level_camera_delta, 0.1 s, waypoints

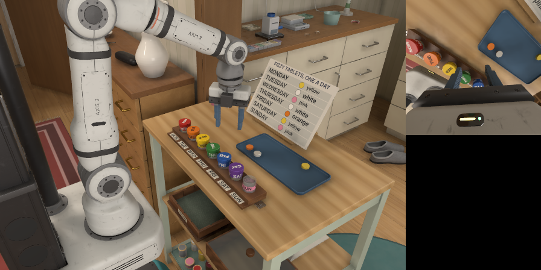R 67 521 863, 0 100 0, 96 0 -29, 55. Base. Camera 627, -1 54 84, 100 2 0

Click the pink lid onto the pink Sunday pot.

R492513599501497500500 B500500500
